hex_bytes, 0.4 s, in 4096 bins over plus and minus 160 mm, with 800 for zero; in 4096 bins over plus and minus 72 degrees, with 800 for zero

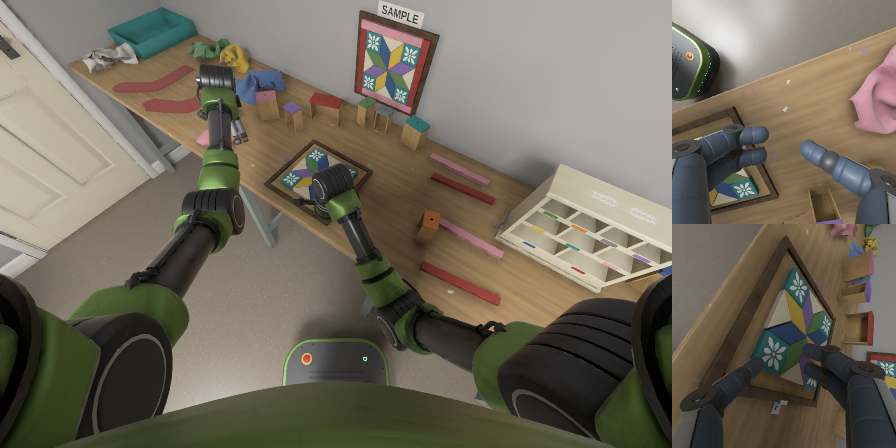R -50 664 483, -19 68 71, 1 -72 69, 41, tips 0 -30 146, 12 28 146, -12 28 146. L -325 600 685, 0 100 0, -48 0 88, 30, tips 0 24 130, 12 -23 130, -12 -23 130. Base. Head 0 60. Camera 747, 0 87 50, 100 0 0

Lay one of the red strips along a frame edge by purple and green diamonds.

73B77D6CC7CE84042FAC180080080080080080080080080076B7A77F7803800825C44800800800800800800800800800800800800800800
